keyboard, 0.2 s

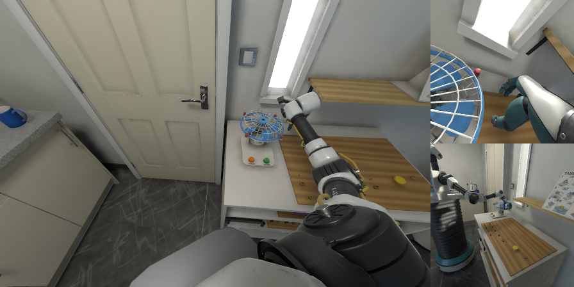R 405 542 624, 0 100 0, 49 0 87, 53, tips 15 12 124, 23 81 125, 6 81 125, -10 40 66, -21 39 59. Base. Head -26 47. Camera 705, 0 74 67, 100 0 0

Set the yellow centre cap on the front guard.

> d8 f41 s4 x1
